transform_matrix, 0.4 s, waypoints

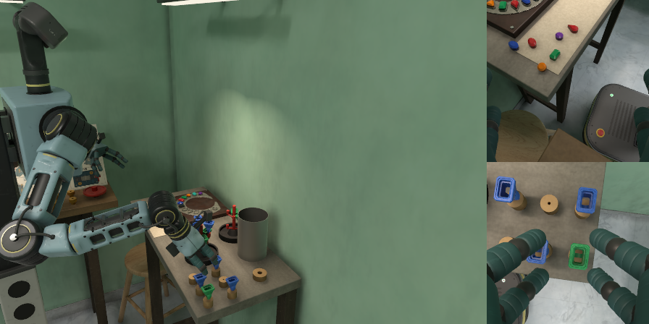R 299 -487 138, 49 0 -87, 0 -100 0, 32, tips 19 -24 131, 19 24 131, -19 24 131, -19 -24 131. L 311 282 157, 27 -76 -59, -93 -37 5, 112, tips 19 66 131, 19 -66 131, -19 -66 131, -19 66 131. Base. Camera -127 -1200 741, 57 74 -36, 80 -61 2
right matrix: 0.872 0.002 0.490 0.299 0.000 -1.000 0.003 -0.487 0.490 -0.002 -0.872 0.138; gripper: 0.032; thumb: 0.019 -0.024 0.131; index: 0.019 0.024 0.131; middle: -0.019 0.024 0.131; ring: -0.019 -0.024 0.131
left matrix: 0.258 -0.926 0.275 0.311 -0.536 -0.374 -0.757 0.282 0.804 0.048 -0.593 0.157; gripper: 0.112; thumb: 0.019 0.066 0.131; index: 0.019 -0.066 0.131; middle: -0.019 -0.066 0.131; ring: -0.019 0.066 0.131
base: 0.000 0.000 0.000

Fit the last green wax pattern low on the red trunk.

right matrix: 0.856 -0.139 0.498 0.278 -0.118 -0.990 -0.074 -0.498 0.503 0.005 -0.864 0.053; thumb: 0.019 -0.023 0.131; middle: -0.019 0.025 0.131; ring: -0.019 -0.025 0.131
left matrix: 0.258 -0.926 0.275 0.311 -0.536 -0.374 -0.757 0.282 0.804 0.048 -0.592 0.157
